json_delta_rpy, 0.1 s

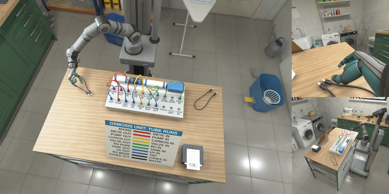R 473 -324 83, 45 66 -60, 82 -57 0, 17, tips 12 19 105, 13 60 105, 5 36 62. Base. Camera 1065 216 1191, -45 -4 -89, -14 99 2

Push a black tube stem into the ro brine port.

{"arm": {"position": {"x": 0.4, "y": 0.6, "z": -8.1}}}
